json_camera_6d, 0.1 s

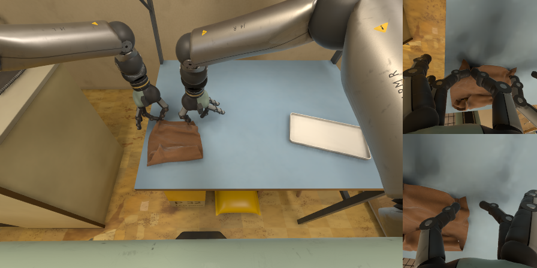R -22 -65 701, -1 46 89, 93 -31 17, 37, tips 0 -28 145, 23 100 131, 0 26 147, -23 102 129. L -167 -63 706, 20 65 74, 97 -23 -5, 0, tips 0 10 143, 23 -78 145, 0 -5 142, -23 -78 145. Base. Camera 575, 0 -57 -82
{"right": {"position": [-0.022, -0.065, 0.701], "rotation": [-0.357, -0.828, 0.432, 0.934, -0.313, 0.171], "gripper": 0.037, "thumb": [0.000, -0.028, 0.145], "index": [0.023, 0.100, 0.131], "middle": [0.000, 0.026, 0.147], "ring": [-0.023, 0.102, 0.129]}, "left": {"position": [-0.167, -0.063, 0.706], "rotation": [-0.137, -0.725, 0.675, 0.971, -0.233, -0.054], "gripper": 0.000, "thumb": [0.000, 0.010, 0.143], "index": [0.023, -0.078, 0.145], "middle": [0.000, -0.005, 0.142], "ring": [-0.023, -0.078, 0.145]}, "base": [0.000, 0.000, 0.000]}

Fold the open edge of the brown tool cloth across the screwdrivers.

{"right": {"position": [-0.034, -0.063, 0.694], "rotation": [-0.312, -0.853, 0.419, 0.950, -0.268, 0.163], "gripper": 0.036, "thumb": [0.000, -0.028, 0.145], "index": [0.023, 0.103, 0.128], "middle": [0.000, 0.027, 0.147], "ring": [-0.023, 0.103, 0.129]}, "left": {"position": [-0.167, -0.062, 0.706], "rotation": [-0.136, -0.726, 0.674, 0.971, -0.232, -0.053], "gripper": 0.000, "thumb": [0.000, -0.011, 0.131], "index": [0.023, -0.079, 0.145], "middle": [0.000, 0.022, 0.125], "ring": [-0.023, -0.078, 0.145]}, "base": [0.000, 0.000, 0.000]}
